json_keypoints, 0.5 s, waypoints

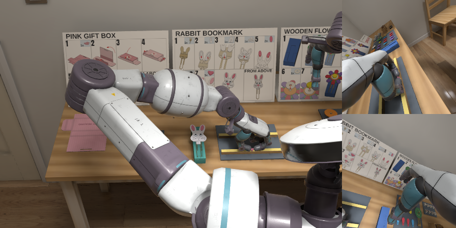R 704 -51 293, 0 0 -100, 100 0 0, 119, tips 21 -14 152, 30 130 154, 6 130 155. L 578 110 19, 0 -1 -100, -26 97 -1, 0, tips 24 -43 133, 27 -72 135, 9 -54 84. Base. Camera -373 231 1049, 72 13 -68, 17 -99 -1
{"right": {"points": [704.5, -51.0, 412.6, 634.9, -50.9, 292.6, 773.9, -51.0, 292.6], "thumb": [21.3, -13.6, 151.9], "index": [29.9, 129.6, 153.6], "middle": [5.7, 130.2, 154.5]}, "left": {"points": [578.1, 111.0, 138.6, 575.2, 119.7, 18.5, 580.3, 100.4, 18.7], "thumb": [24.4, -43.3, 133.1], "index": [27.0, -72.1, 134.8], "middle": [9.0, -54.2, 84.1]}, "base": [0.0, 0.0, 0.000]}

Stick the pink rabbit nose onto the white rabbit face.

{"right": {"points": [704.7, -50.7, 412.5, 635.1, -50.7, 292.5, 774.1, -50.7, 292.4]}, "left": {"points": [577.6, 111.8, 140.7, 574.7, 120.7, 20.6, 579.8, 101.4, 20.7], "thumb": [25.4, -48.8, 130.5], "index": [28.0, -66.6, 132.3], "middle": [9.0, -55.2, 78.8]}}
